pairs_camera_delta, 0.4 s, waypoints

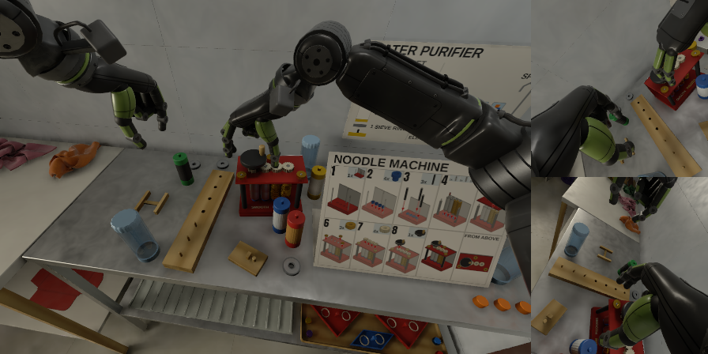R -27 -43 458, -1 72 69, -92 -28 28, 82, tips 15 -2 124, 24 95 126, 6 95 125, -10 41 66, -22 39 59. L -204 -79 408, 1 71 70, -30 67 -68, 26, tips 15 -19 124, 15 -75 126, 6 -44 74, -10 -40 66, -21 -39 60. Base. Head 8 44. Camera 1406, 0 -72 -70

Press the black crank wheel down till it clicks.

done
